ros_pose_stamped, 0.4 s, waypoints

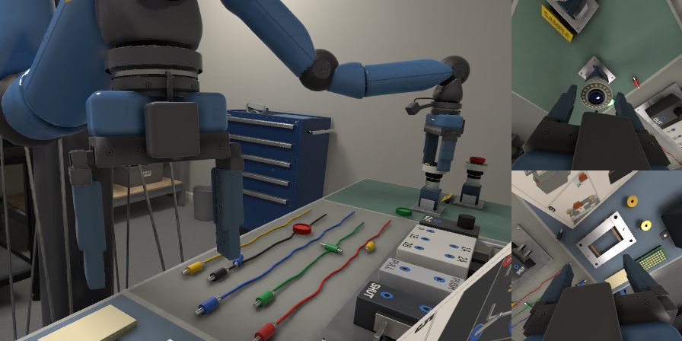R 496 -289 143, 14 -2 -99, -46 -89 -4, 94. L 565 548 124, 0 1 -100, 55 -84 -1, 72. Base. Camera 701 -483 273, -54 82 -21, 83 56 7
right_pose: {position: {x: 0.4964, y: -0.2893, z: 0.1431}, orientation: {x: -0.969, y: 0.237, z: -0.071, w: 0.006}}
right_gripper: {position: 0.0940}
left_pose: {position: {x: 0.5648, y: 0.5479, z: 0.1241}, orientation: {x: -0.958, y: -0.287, z: 0.000, w: 0.004}}
left_gripper: {position: 0.0717}
base: {forward: 0.0000, left: 0.0000, turn_left: 0.000}

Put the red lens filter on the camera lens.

right_pose: {position: {x: 0.4965, y: -0.2896, z: 0.1430}, orientation: {x: -0.969, y: 0.237, z: -0.071, w: 0.006}}
left_pose: {position: {x: 0.5408, y: 0.4936, z: 0.1581}, orientation: {x: -0.976, y: -0.220, z: -0.003, w: -0.001}}
left_gripper: {position: 0.0587}
